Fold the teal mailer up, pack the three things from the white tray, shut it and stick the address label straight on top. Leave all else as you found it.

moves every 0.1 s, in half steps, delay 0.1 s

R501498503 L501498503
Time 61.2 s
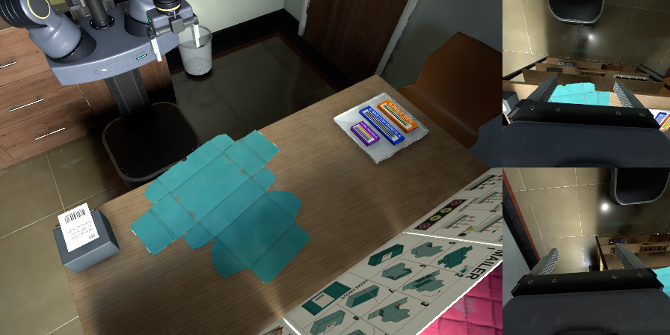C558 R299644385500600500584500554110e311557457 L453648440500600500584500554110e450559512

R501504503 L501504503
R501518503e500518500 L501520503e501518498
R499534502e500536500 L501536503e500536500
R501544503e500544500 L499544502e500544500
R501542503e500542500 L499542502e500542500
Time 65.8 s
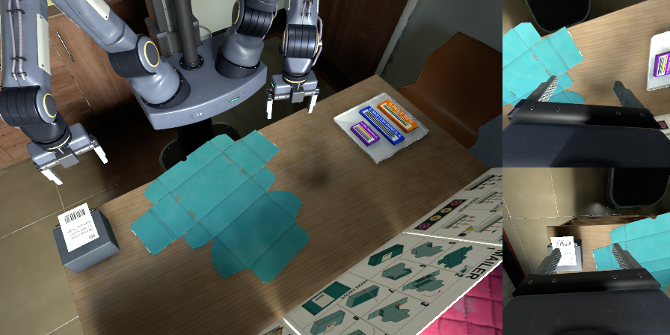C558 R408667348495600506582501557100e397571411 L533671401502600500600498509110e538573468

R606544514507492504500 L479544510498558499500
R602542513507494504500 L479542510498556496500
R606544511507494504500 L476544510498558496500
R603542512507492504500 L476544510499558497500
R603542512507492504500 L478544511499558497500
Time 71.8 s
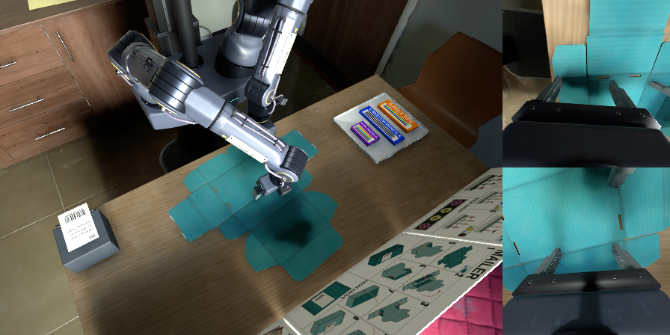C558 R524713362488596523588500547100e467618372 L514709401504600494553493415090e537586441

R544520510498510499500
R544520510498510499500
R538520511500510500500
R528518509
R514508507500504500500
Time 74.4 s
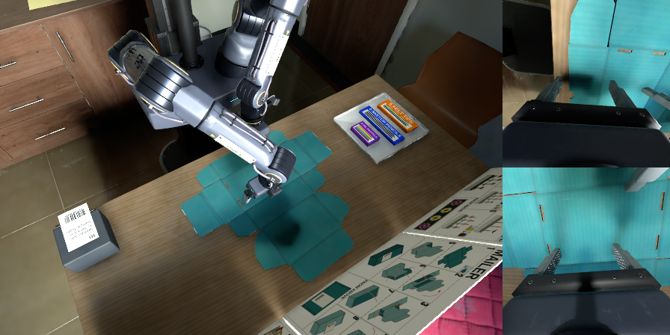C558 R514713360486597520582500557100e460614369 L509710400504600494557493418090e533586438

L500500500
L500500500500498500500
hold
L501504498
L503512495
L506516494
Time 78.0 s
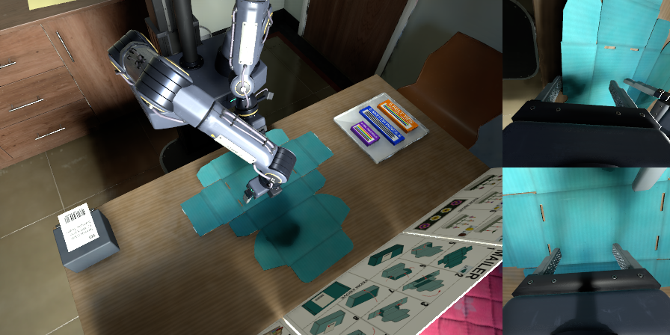C558 R514713360486597520582500557100e461614369 L511705397524591466552458426091e497578443

L531454494480500487500e486480534
L546458490e515480532
R493532507 L549472488503498499500e511486522
L546480483509498504500e523492513
R493532507 L547482476510500507500
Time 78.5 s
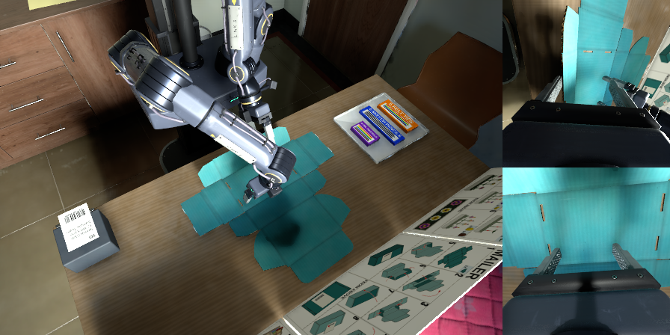C558 R515713360486597520583500556100e461614369 L519696395530586458550449430091e498573451

L557486473510500510500
L562492469510500507500
L561500459505500503500
L553516454502500501500
L542532451
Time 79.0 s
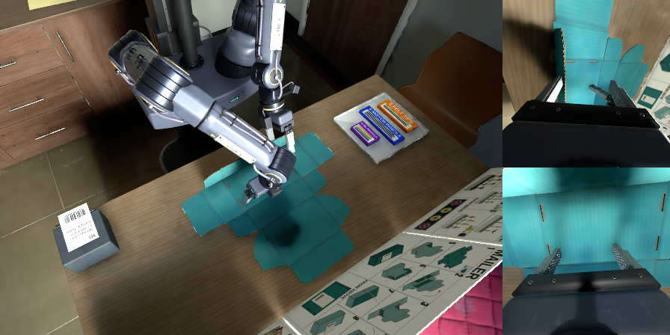C558 R515713360486597520583500556100e461614369 L533694386524591465553458426091e522576448

L532538459
L523538472
L516532484
L513534487
L512534489
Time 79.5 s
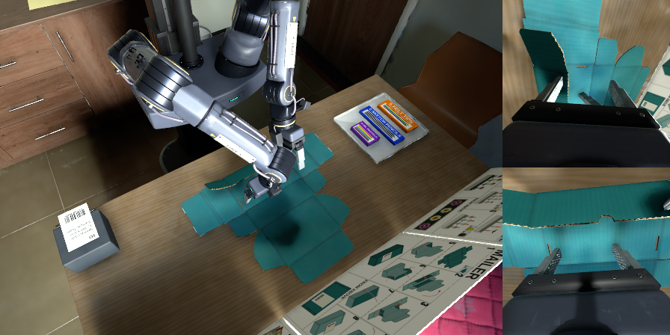C558 R515713360487597520583500556100e461614369 L538701380523591466553459425089e526581441

L513536487498498496500
L512536489
L512534489
hold
hold
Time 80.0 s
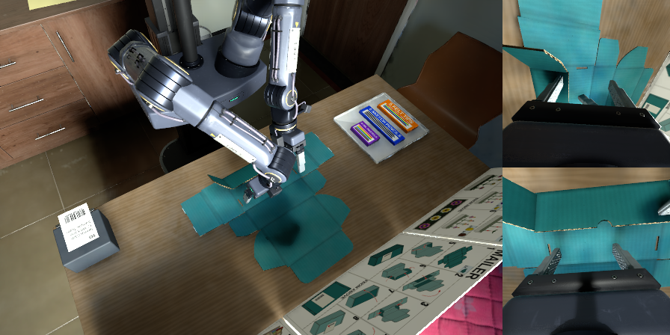C558 R515713360486597520583500556100e461614369 L539704378522592467553460425089e526584438

hold
hold
hold
hold
hold
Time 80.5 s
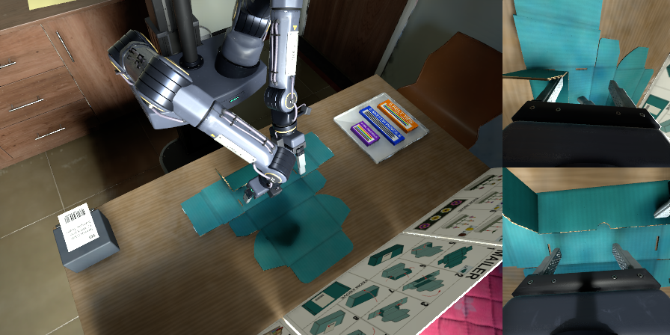C558 R515713360486597520583500556100e461614369 L539704378523591467553460425089e525583438

hold
hold
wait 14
L506512499
L499500504
L492484516500498500500
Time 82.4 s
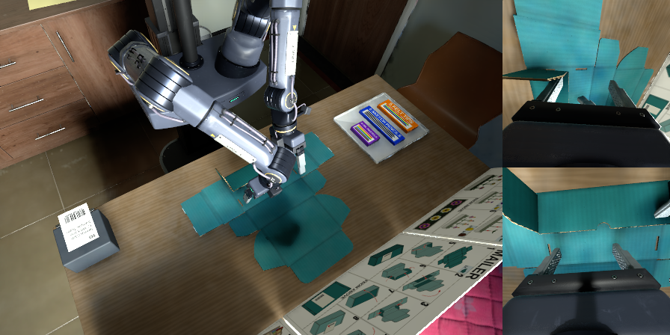C558 R515713360486597520583500556100e461614369 L539703379523591466553459426089e524583439

L476468535510500507500
R493528507 L462462549518500512491
R494508506 L450482553528500519500
R494482498501498498490 L439504548534500525468
R496460473497500479500 L429516537532500524500
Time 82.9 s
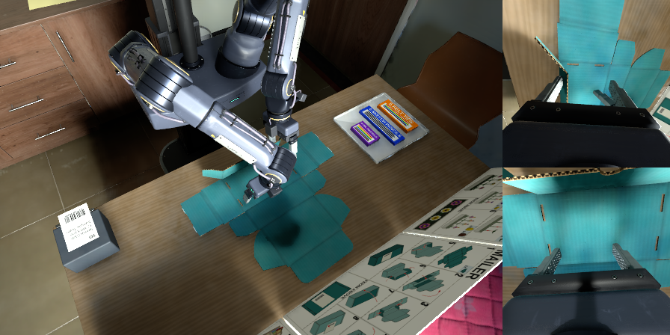C558 R514711360486597521582499557100e460613370 L529698390510598486557483420088e536581448

R497448447495504458500 L423520525525502520460
R493456435494508448500 L433520506514500512467
R495466429494510445500 L453516495
R497474430495512446500 L475508495
R498476428500516447500e397534464
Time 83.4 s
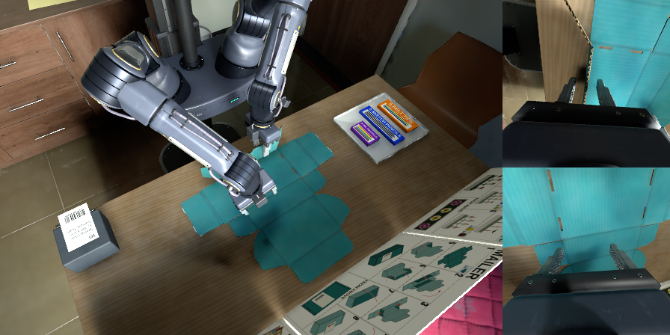C558 R513701342532594514578465552090e433606364 L514702392501600498558498419040e535585441

R499482422509520448500
R501486421518524452500
R500490418525526456500
R502492419526526457500
R502492419527528456500
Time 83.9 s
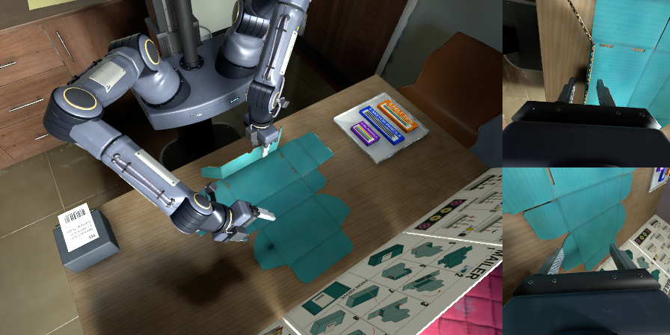C558 R513697320572568515563427526090e412627355 L514702392501600498558498419040e535585441

R501494423527526460500
R505514453518518473500
R509532480508510484500
R506524494503506492500
R502506501501502498500
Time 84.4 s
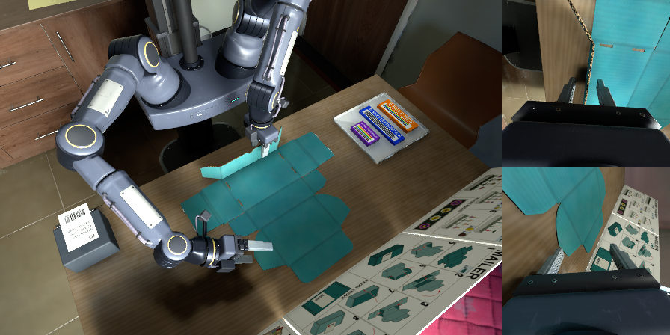C558 R513701307588547511547412506090e409645352 L514703392501600498558498419040e535585441

hold
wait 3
R502500504
hold
hold
hold
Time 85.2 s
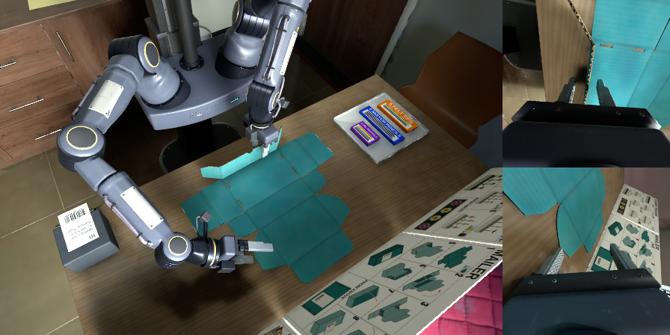C558 R514701308588547511547412506090e409645352 L514703392501600498558498419040e535585441

L503500499500504500460
R501498503 L506500499500506500500
hold
hold
hold
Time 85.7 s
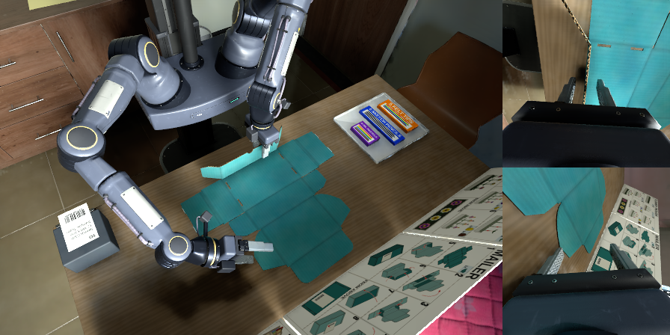C558 R514701308588547511547412506090e409645352 L515703392501600498556498417040e535585441

R498498503500502500500
R496498502 L503496502498500503500
L505494503494500508500
R499498502500502500500 L506492506492500509500
L506492506493500507500
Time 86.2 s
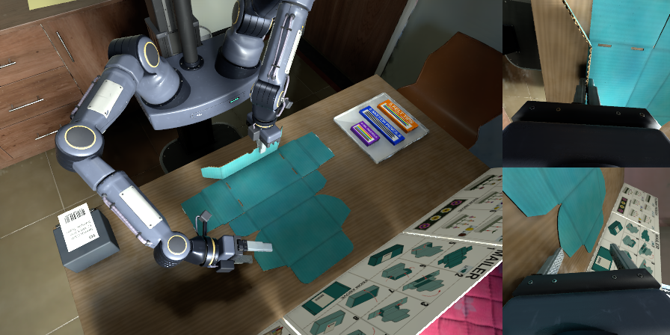C558 R513701308588547510547412505090e408645352 L515702392497600495556497417003e538585443

L502492504494500508500
L502494504494500508500
R518500510 L502496504496500507500
R536498517
R544498520
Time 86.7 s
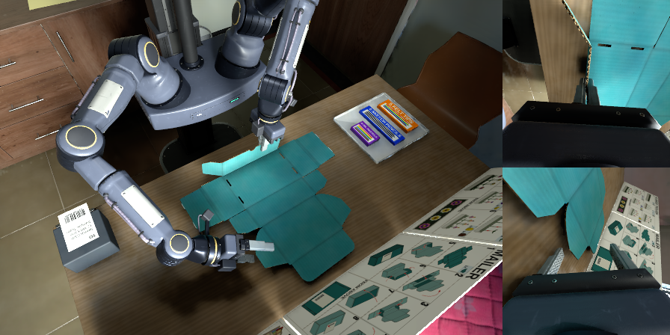C558 R517701309588547510547412505090e410645352 L516701393492599491556497417003e542584447

R541498518
R528494512498502499500
R514490507
R505490503500500500500
hold
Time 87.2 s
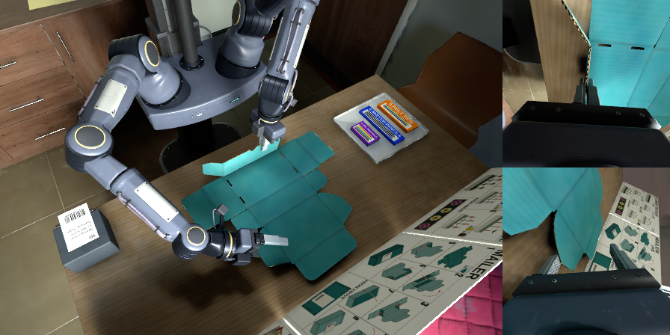C558 R523700311588547509547412505090e414644352 L516701393491599491557497418003e542584447

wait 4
R499498502
hold
hold
hold
L499500502500500500532
hold
hold
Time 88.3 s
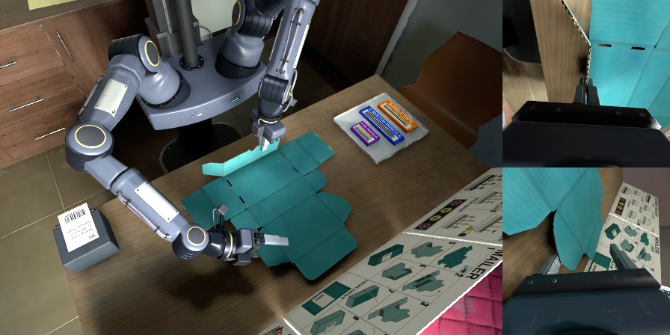C558 R523700311588547509547412505090e414644352 L516701393492599491557497418003e542584446

L501498503
hold
hold
hold
hold
L501486503500500500510
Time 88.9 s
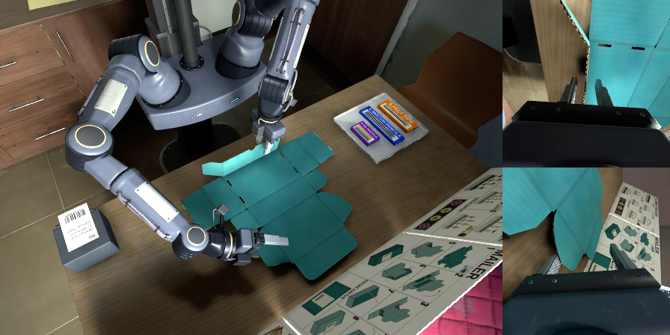C558 R523700311588547509547412505090e414644352 L516701393491599491557497418035e542584447

L504460505
L508448498498486499525
L513458485498462496500
L514474473499444494535
L512490467500438493500
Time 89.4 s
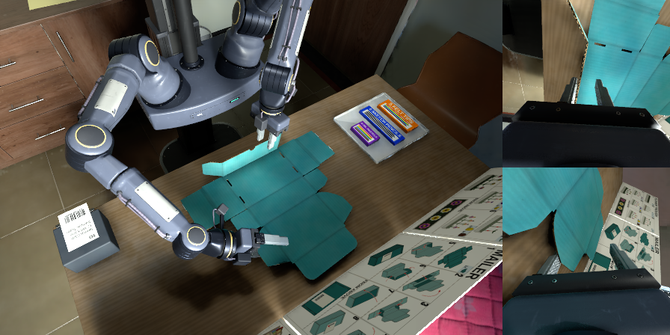C558 R523699311588547509547412505090e414644352 L518691389496599488576495435035e538579451

L512500467500438493540
L514504466497436493538
L514508468495434497530
L515516471490434500500
L517522475489438502507
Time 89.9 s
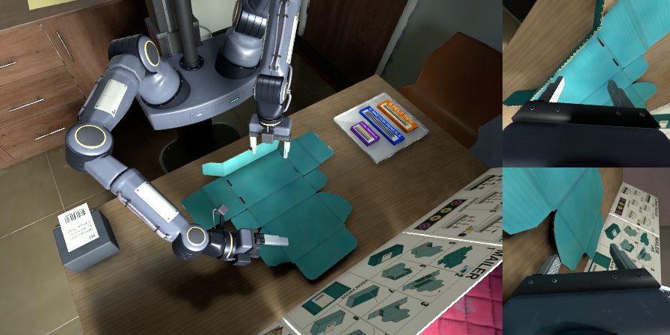C558 R523700311588547509547412505090e414644352 L522693380508599487599491491086e527580443

L517526475488438504500
L517526475487438505506
L517526475486436507500
L515542478487446505500
L510572485491460503500
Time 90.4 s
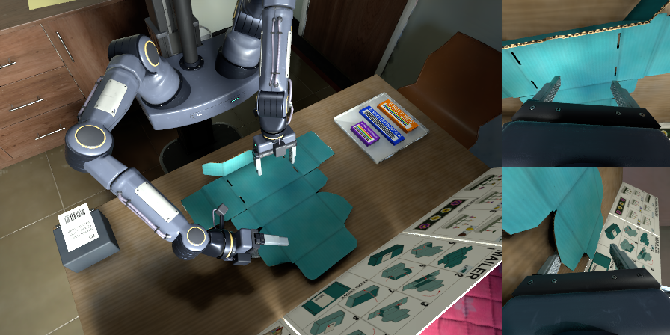C558 R523700311588547509547412505090e414644352 L526702372512597481588498547098e519585435

L507574493494476501500
L503548499
R505496511494496501494 L501522503498500499503
R516492523487486505500 L499516504500502500500
R523488537478474507481 L499518504
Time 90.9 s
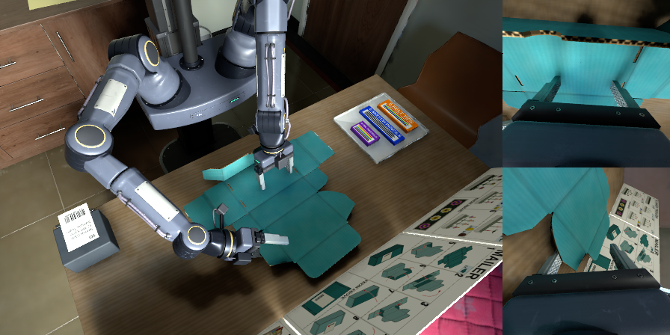C558 R524699313586549511548413511084e416642352 L527713371514597480582500557097e515591427

R526484547471464507500
R518478548468458505489
R506470548468454500500
R495466543469454496492
R488466540467454492500
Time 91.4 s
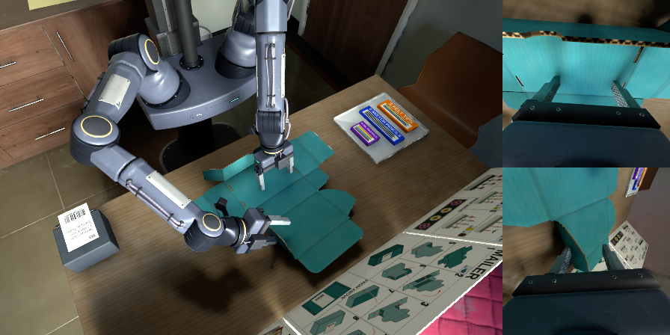C558 R526693324578557526538424553053e420637352 L527713371514597480582500557099e515591427

R482466534465454491494e490494500
R477470530467456492500
R474470531465456491493
R473472530466456489500
R471474531466458486494
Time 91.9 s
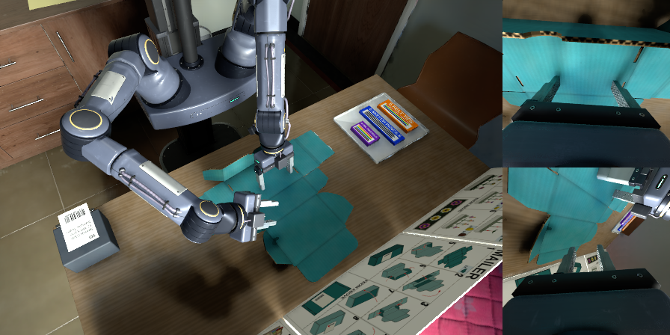C558 R520685332569562537502446584040e416633353 L527713371514597480582500557100e515591427

R469478535465458484500
R469480535465458484494
R468482536465460484500
R467488538464464483495
R466492542460464480500
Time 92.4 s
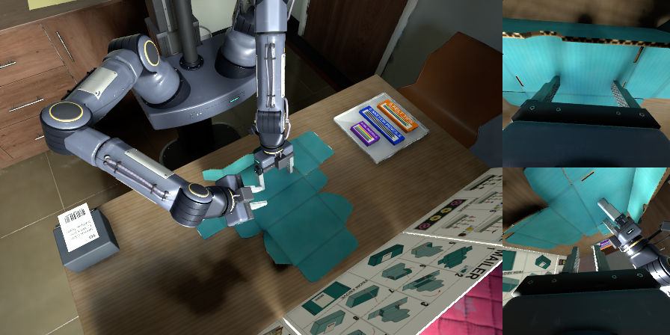C558 R511680342564565541462481591023e406630355 L527713371514597480582500557100e515591427

R473492537466468482497e456504509
R478494529474476485500e464506507
R488496518482484490480
R498498506
R504500498
